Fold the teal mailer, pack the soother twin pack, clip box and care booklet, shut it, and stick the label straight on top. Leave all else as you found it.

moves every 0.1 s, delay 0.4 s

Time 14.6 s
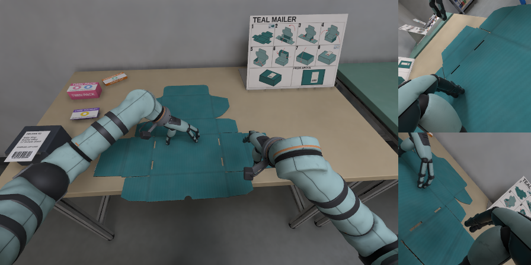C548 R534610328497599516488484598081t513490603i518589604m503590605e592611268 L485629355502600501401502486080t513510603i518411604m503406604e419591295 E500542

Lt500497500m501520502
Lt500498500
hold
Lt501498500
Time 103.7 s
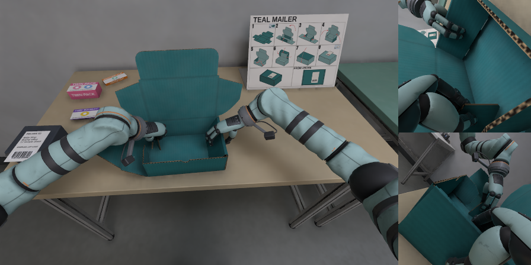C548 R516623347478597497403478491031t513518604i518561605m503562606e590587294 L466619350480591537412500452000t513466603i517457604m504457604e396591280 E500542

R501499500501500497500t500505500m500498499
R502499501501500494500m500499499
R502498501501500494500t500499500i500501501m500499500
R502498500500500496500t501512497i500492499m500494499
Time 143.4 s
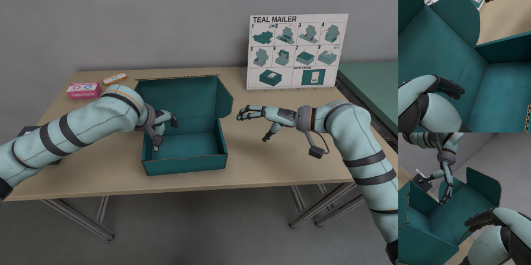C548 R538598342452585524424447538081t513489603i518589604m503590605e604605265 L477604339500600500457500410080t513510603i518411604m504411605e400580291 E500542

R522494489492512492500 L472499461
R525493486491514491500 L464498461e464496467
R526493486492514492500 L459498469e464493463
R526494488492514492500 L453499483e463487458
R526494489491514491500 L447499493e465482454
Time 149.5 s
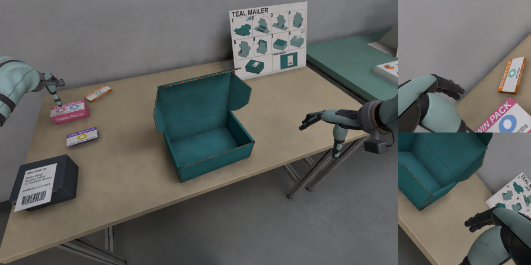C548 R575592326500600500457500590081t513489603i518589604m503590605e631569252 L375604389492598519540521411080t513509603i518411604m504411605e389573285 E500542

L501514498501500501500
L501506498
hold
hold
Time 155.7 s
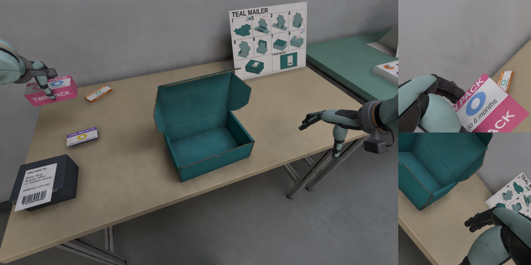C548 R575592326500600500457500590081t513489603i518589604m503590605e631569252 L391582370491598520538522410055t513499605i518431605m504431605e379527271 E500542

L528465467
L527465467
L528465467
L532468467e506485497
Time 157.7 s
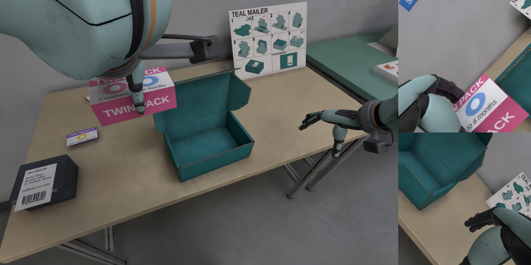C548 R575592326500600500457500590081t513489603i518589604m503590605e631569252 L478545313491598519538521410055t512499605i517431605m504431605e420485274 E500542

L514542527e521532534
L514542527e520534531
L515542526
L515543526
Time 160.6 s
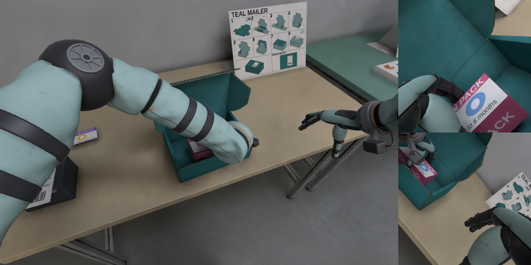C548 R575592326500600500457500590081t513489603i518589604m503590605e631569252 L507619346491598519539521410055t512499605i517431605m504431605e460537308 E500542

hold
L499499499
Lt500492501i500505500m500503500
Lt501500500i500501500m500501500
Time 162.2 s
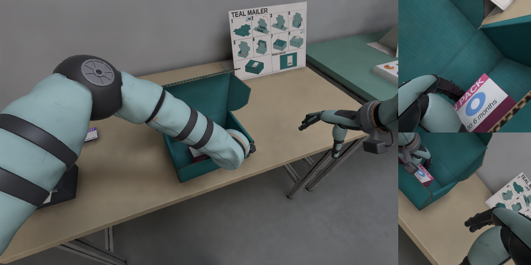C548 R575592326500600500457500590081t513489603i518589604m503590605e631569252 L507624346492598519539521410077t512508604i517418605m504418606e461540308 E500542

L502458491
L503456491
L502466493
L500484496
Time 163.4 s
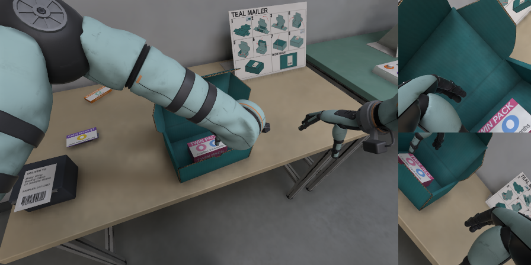C548 R575592326500600500457500590081t513489603i518589604m503590605e631569252 L509600342492598519539521410074t513504605i517418605m504417606e458522305 E500542

B508506444
B509506437
B510506431
B510507426
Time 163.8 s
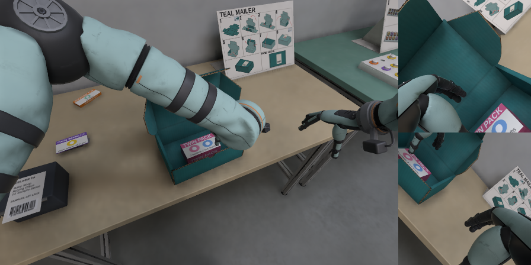C548 R575592326500600500457500590081t513489603i518589604m503590605e631569252 L509600343492598519539521410074t513504605i517418605m504417606e458523305 E500542

B510507424
B510507425
L499498498 B510507428
B510507433
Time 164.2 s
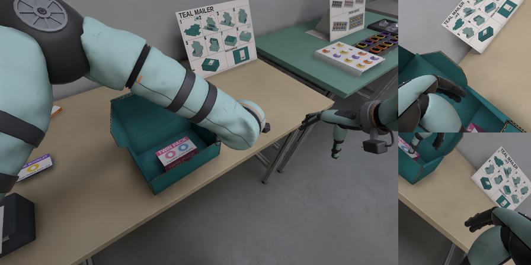C548 R575592326500600500457500590081t513489603i518589604m503590605e631569252 L509600342492598519539521410074t513504605i517418605m504417606e458523305 E500542

B509506439
B507505448
B505504458
B504503469
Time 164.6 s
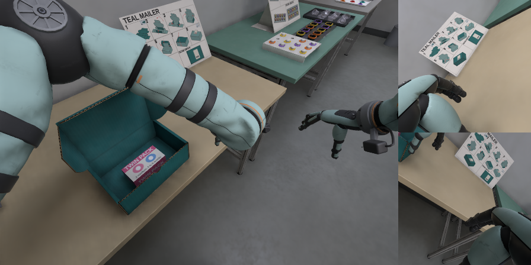C548 R575592326500600500457500590081t513489603i518589604m503590605e631569252 L509600342492598519539521410074t513504605i517418605m504417606e458522305 E500542

B503502481
B501501492
hold
hold
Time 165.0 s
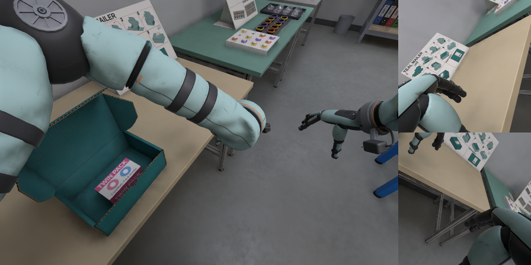C548 R575592326500600500457500590081t513489603i518589604m503590605e631569251 L509600342492598519539521410074t513504605i517418605m504417606e458522304 E500542

hold
hold
E503499
E518497
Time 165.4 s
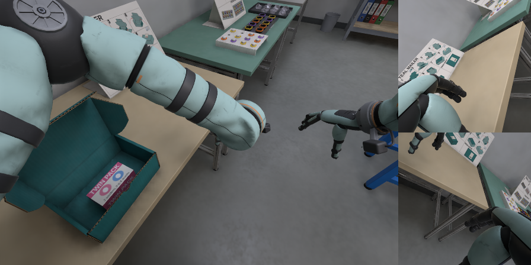C548 R575592326500600500457500590081t513489603i518589604m503590605e631569252 L509600342492598519539521410074t513504605i517418605m504417606e458522305 E500542

E544492
E576486
E607480
E630476
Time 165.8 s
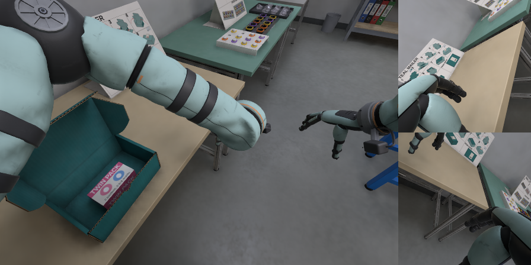C548 R575592326500600500458500591081t513489603i518589604m503590605e631569251 L510600342492598519538521410074t513504605i517418605m504417606e459522305 E500542

E644473
E647473
E639474
E619478
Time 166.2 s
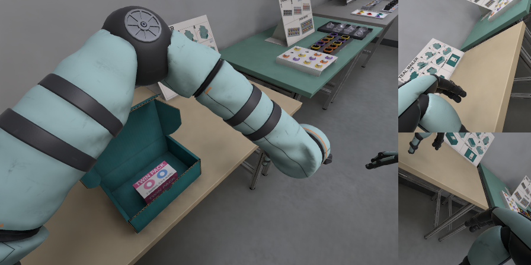C544 R603593294500600500491500600081t513489603i518589604m503590605e630571205 L546601332499598521505521402074t513504605i517418605m504417606e486524314 E520538

E591483
E557490
hold
hold
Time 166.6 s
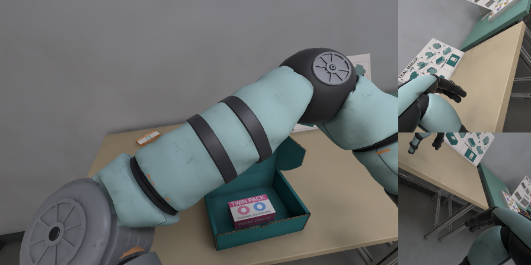C535 R620596221500600500551500586081t513489603i518589604m503590605e589574133 L596604285511598518447521418074t513504605i517418605m504417606e537527306 E556532

hold
hold
hold
hold
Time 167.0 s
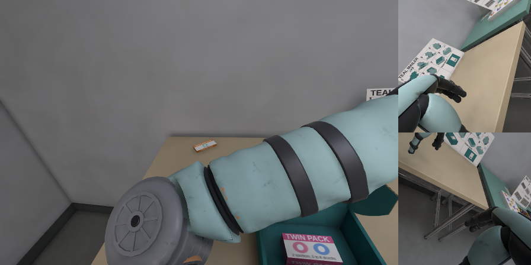C531 R613598191500600500571500570081t513489603i518589604m503590605e562575113 L607606258515598514428521434074t513504605i517418605m504417606e555528294 E571529

L498492524499496500500t500499500i500501500m500501500
L498485546499493500500t500496501i500502501
L498482554499492500500t500499500i501500500
L498482555499492500500t500496501i500503501m500501500
L497483554498492501500t500491501i500506501m500503500
L497483553499491501500t500487501i500509501m500504500
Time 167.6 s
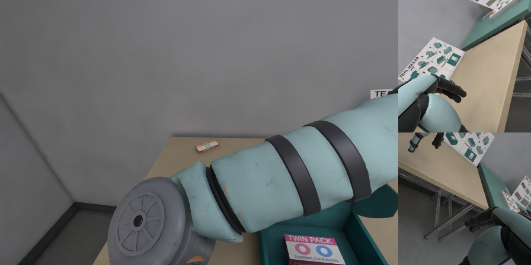C530 R613598190500600500572500570081t513489603i518589604m503590605e561575113 L607605262515598514429521433073t513504605i517418605m504418606e554527297 E571529

L498483553499491500500
L498483553499492500500t500508499i500494499m500498500
L498483554499492501500
L498482554499491500500
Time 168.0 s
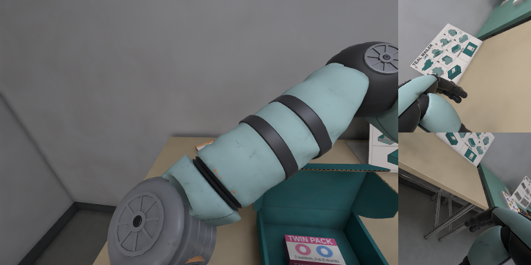C530 R613598190500600500572500570081t513489603i518589604m503590605e561575113 L607597285513598513437518424066t513499606i518421606m504419605e547521314 E571529

L497483554499491500500t500505499
L495484553499492500500
L490487553499492500500
L483491552499492500500
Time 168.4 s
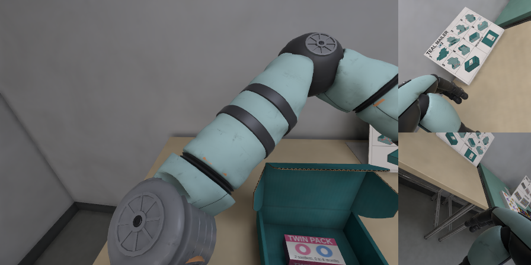C530 R613598190500600500572500570081t513489603i518589604m503590605e561575113 L606591309511599512447516416065t513498606i518421606m504420606e537519328 E571529

L477495550499491500500
L473497549499491501500
L471498548499492501500
L471499547500492500500
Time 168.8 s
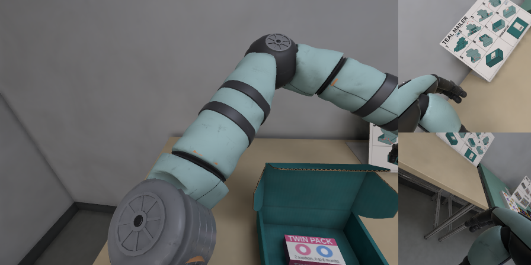C530 R613598190500600500572500570081t513489603i518589604m503590605e561575113 L604584332509599511459514410071t512503605i518419606m504419605e527519339 E571529

L471499547500492500500
L470499547499491500500
L470499547499491500500
L471498547499492501500
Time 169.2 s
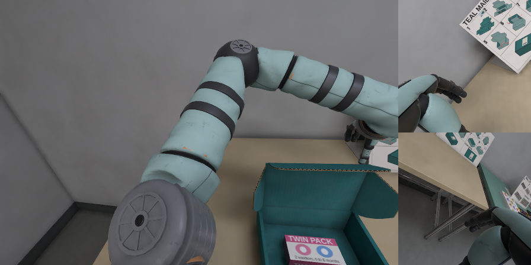C530 R613598190500600500572500570081t513489603i518589604m503590605e561575112 L593583354507599510470512405072t512503605i518419606m504419605e514521348 E571529

L471498548499492501500
L471499547499492500500
L470500546499492500500e485505504
L469500545499491500500e488502502
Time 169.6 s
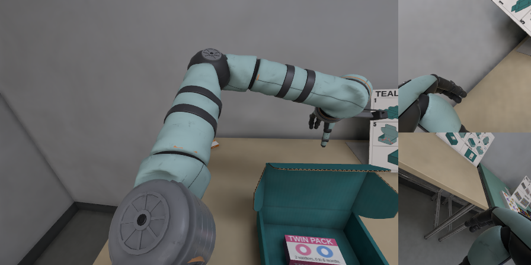C531 R613598190500600500572500570081t513489603i518589604m503590605e561575112 L581583375506599509483510402072t512503605i518419606m504419605e501524354 E571529

L466503541499491500500
L462508537500492500500
L458513532500492500500
L455517528499492501500
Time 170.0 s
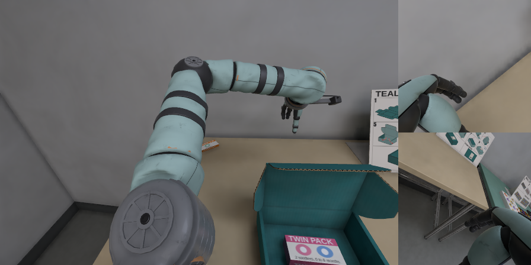C531 R613598190500600500572500570081t513489603i518589604m503590605e561575112 L568584396504600507495507400072t512503605i518419606m504419605e492527357 E571529

L455519525499492501500
L455519524499491500500
L455519524499492500500
L455519524499492500500
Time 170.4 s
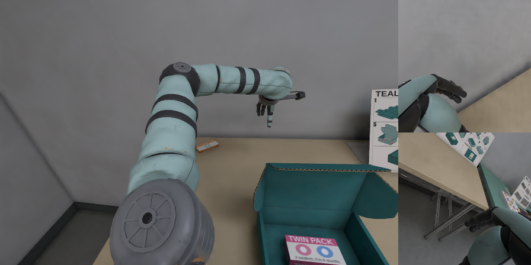C531 R613598190500600500572500570081t513489603i518589604m503590605e561575112 L552588413503600506508506400072t512503605i518419606m504419605e484530358 E571529

L455518524499492500500
L455518524499492501500
L455519524499491501500
L455518524499491500500
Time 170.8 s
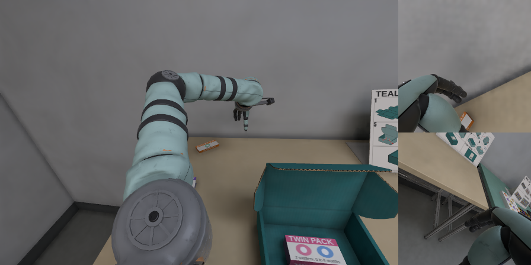C531 R613598190500600500572500570081t513489603i518589604m503590605e561575112 L532597425502600504520504402072t512503605i518419606m504419605e476533359 E571529

L455518524499492500500
L458517522499493500500
L474509513500496500500
L492501504
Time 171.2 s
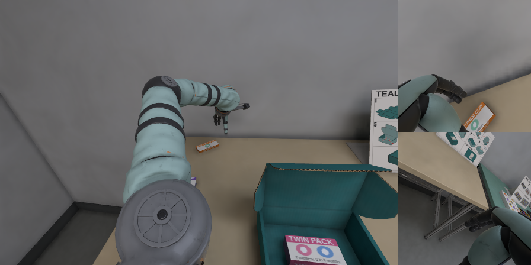C531 R614598190500600500572500570081t513489603i518589604m503590605e561575112 L512606436500600502533501406072t512503605i518419606m504419605e474536359 E571529

hold
L500498498
L500502498
L500520499
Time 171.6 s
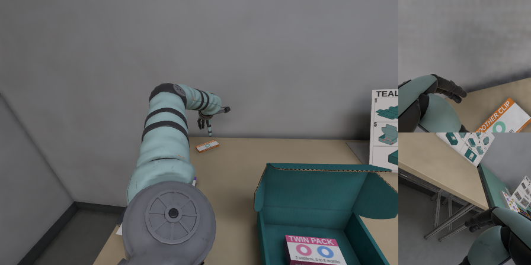C531 R614598190500600500572500570081t513489603i518589604m503590605e561575112 L496614445500600500542499409072t512503605i518419606m504419605e477541360 E571529

L501538499500500501500
L501540499
L500533499
L499522499
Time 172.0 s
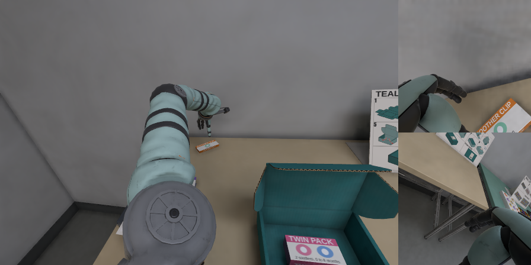C531 R614598190500600500572500570081t513489603i518589604m503590605e561575113 L496614445500600500542500409072t512503605i518419606m504419605e477541361 E571529

L499513499
L499505498
hold
L500498499
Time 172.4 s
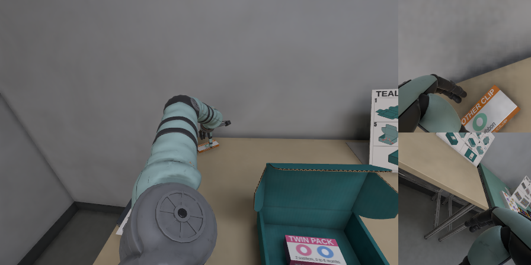C531 R614598190500600500572500570081t513489603i518589604m503590605e561575112 L496631445499600500542500409072t512503605i518419606m504419605e484551362 E571529

hold
Lt500498500i500501500m500502500
Lt500496500i500503500m500504500
Lm500505500
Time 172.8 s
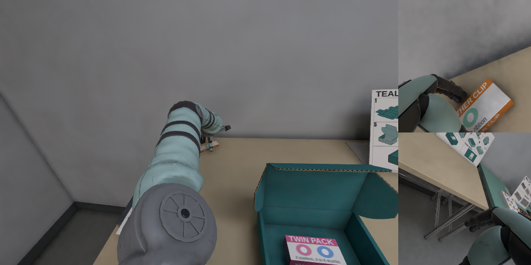C531 R614598190500600500572500570081t513489603i518589604m503590605e561575112 L496635445499600500542500409072t512503605i518419606m504419605e485554362 E571529

Lt500497500i500503500m500505500
Lt500497500i500503500m500505500
Lt500497500m500505500
Lt500497500i500502500m500505500
Lt500497500i500502500m500505500
Lt500497500i500502500m500505500
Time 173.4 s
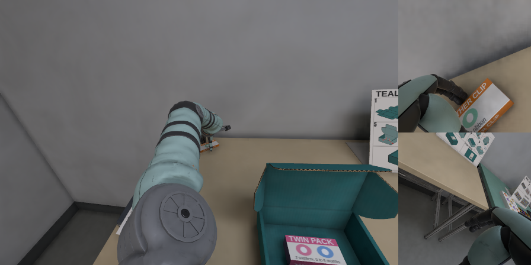C531 R614598190500600500572500570081t513489603i518589604m503590605e561575112 L496635445499600500542500409064t513499605i517422606m504424605e485554362 E571529

Lt500497500i500502500m500505500
Lt500497500i500503500m500505500
Lt500497500m500505500
Lt500497500i500502500m500506500
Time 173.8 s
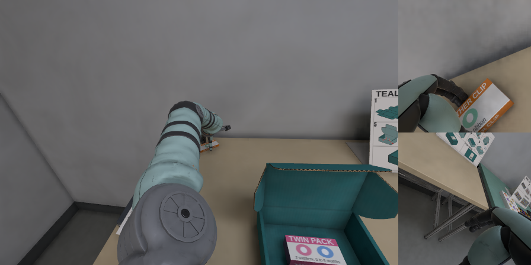C531 R614598190500600500572500570081t513489603i518589604m503590605e561575112 L496635445499600500542500409056t513496605i517425606m504430606e485554362 E571529

Lt500501500i500503500m500500499
hold
Li500503500
Lt500501500i500503500
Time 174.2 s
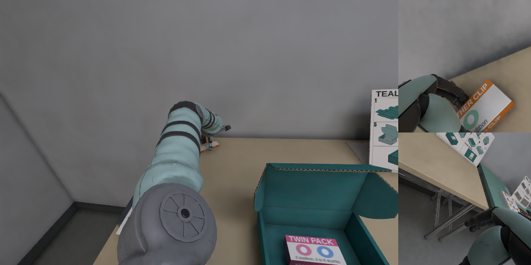C531 R614598190500600500572500570081t513489603i518589604m503590605e561575112 L496635445499600500542500409049t513493605i517428606m504435606e485554362 E571529

Li500504500
Li500505500
Li500506500
Li500506500
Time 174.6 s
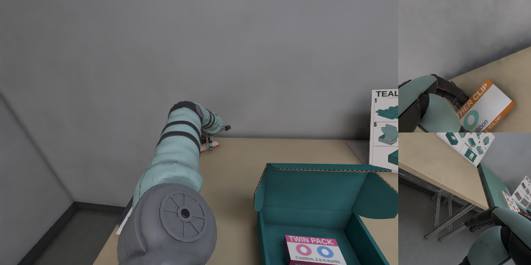C531 R614598190500600500572500570081t513489603i518589604m503590605e561575112 L496635445499600500542500409049t513494605i517430606m504435605e485554362 E571529

hold
Lt500494500i500503499m500501500
Lt501488500i500506499m500503500
Lt501484499i500508498m500504500
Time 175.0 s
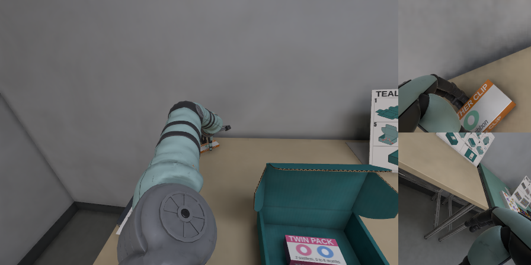C531 R614598190500600500572500570081t513489603i518589604m503590605e561575112 L496635445499600500542500409047t513495605i517436606m504435605e485554362 E571529

Li500509498
Lt501485498i500512497m500505499
L499494499t501486499
L500488499
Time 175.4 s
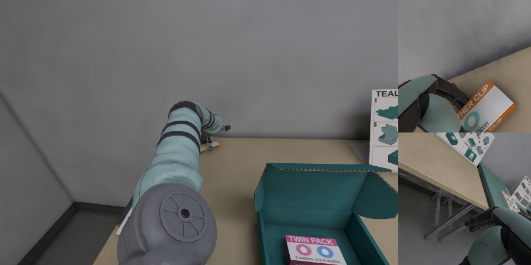C531 R614598190500600500572500570081t513489603i518589604m503590605e561575112 L496635445499600500542500409045t513494605i517438606m504436605e485554362 E571529

L500477499
L499466499
L499456498
L499453498
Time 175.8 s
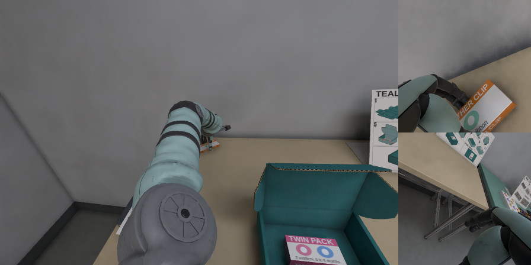C531 R613598190500600500572500570081t513489603i518589604m503590605e561575112 L496634445499600500542500409043t513493605i518438605m504437605e485553362 E571529

L499470498
L499489499
hold
hold
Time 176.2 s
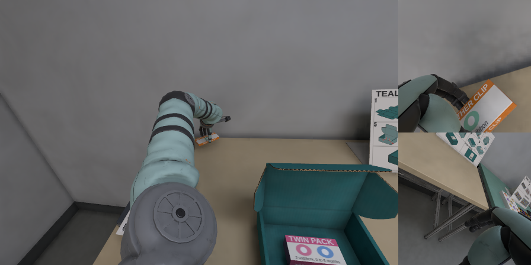C531 R613598190500600500572500570081t513489603i518589604m503590605e561575112 L497621445500600500542501409043t513493605i518438605m504438605e480545361 E571529

hold
hold
L499497497
L500497496
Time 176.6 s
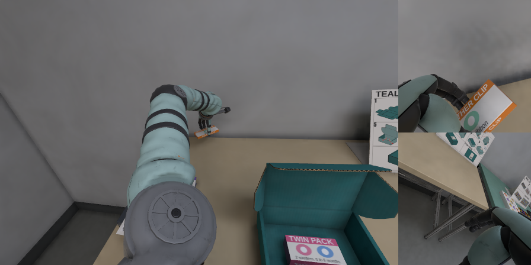C531 R614598190500600500572500570081t513489603i518589604m503590605e562575112 L497614445500600500542500409043t513493605i518438605m504438605e477542361 E571529

hold
hold
hold
B500499503
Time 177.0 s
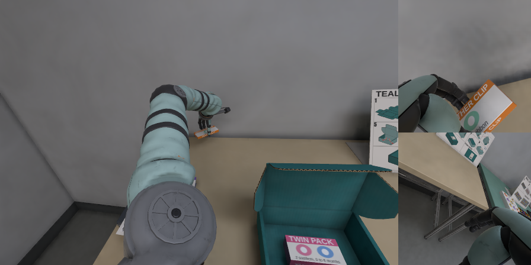C531 R614598190500600500572500570081t513489603i518589604m503590605e561575112 L496614445499600500542500409043t513493605i518438605m504438605e477541360 E571529

B500498510
B500496519
B500494528
B500492537
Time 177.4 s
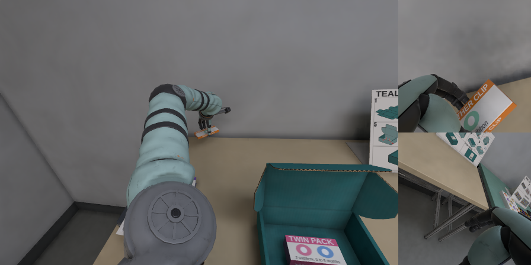C531 R614598190500600500572500570081t513489603i518589604m503590605e561575112 L497614444499600500542500409043t513493605i518438605m504438605e476541360 E571529

B500490545
B500488553
B500487560
B500486565
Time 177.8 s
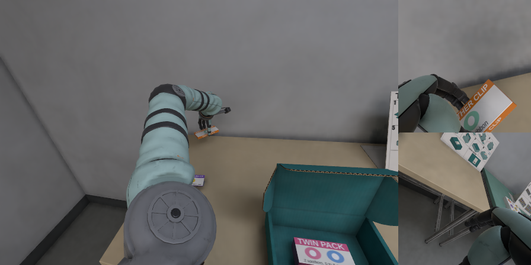C531 R614598190500600500572500570081t513489603i518589604m503590605e560575111 L497614444499600500542500409043t513493605i518438605m504438605e478541361 E571529

Lt502485499i499510498 B500485570
B500484575
B500483578
B500483579
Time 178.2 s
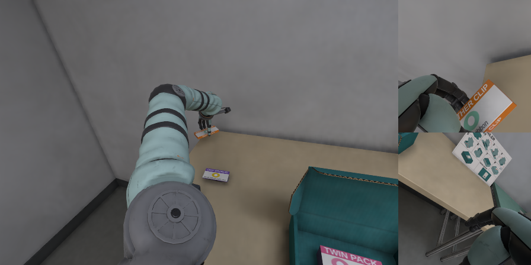C531 R614598190500600500572500570081t513489603i518589604m503590605e558575111 L497614444499600500542500409043t513493605i518438605m504438605e479541361 E571529

B500483580
B500483579
B500483578
B500483575
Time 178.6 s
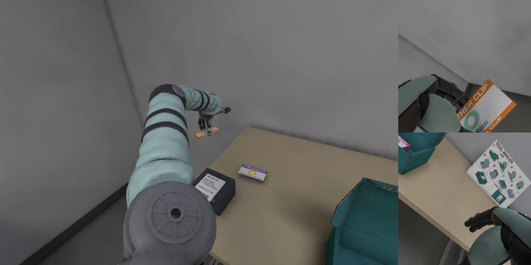C531 R614598190500600500572500570081t513489603i518589604m503590605e558575111 L497614444500600500542500409043t513493605i517438605m504438605e480541361 E571529

B500484571
B501485567
B501487562
Lt500485499 B500488555
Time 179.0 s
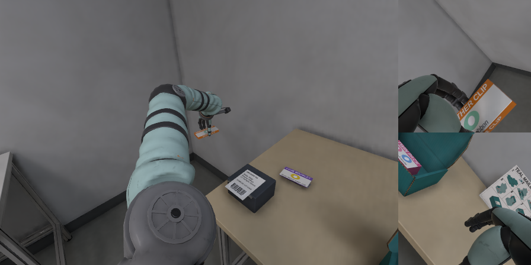C531 R614598190500600500572500570081t513489603i518589604m503590605e558575111 L497614444500600500542500409043t514493605i517438605m504438605e480541362 E571529

B499490547
B500491540
B500493532
B500495522
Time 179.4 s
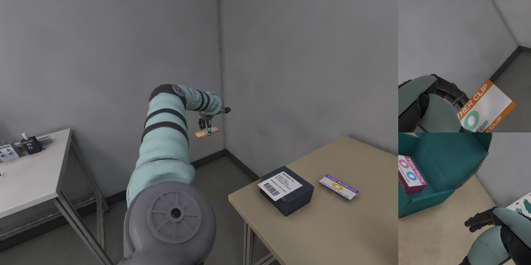C530 R614598190500600500572500570081t513489603i518589604m503590605e559575112 L497613445499600500542500409043t514493605i517438605m504438605e479541362 E571529

B500497513
hold
hold
hold
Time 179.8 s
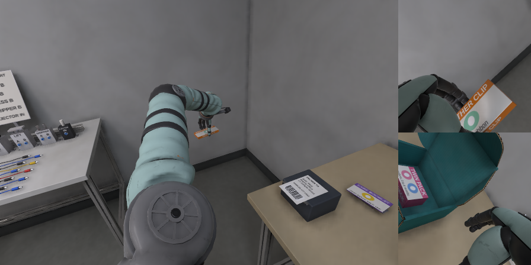C531 R614598190500600500572500570081t513489603i518589604m503590605e561575112 L497613445500600500542500409043t513493605i517438605m504438605e477541361 E571529

hold
hold
E496500
E482503
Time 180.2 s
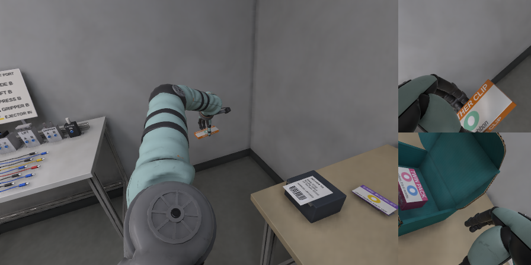C531 R614598190500600500572500570081t513489603i518589604m503590605e561575112 L497614444499600500542500409043t513493605i517438605m504438605e476541360 E571529

E456507
E425512
E395516
E371520
E354523
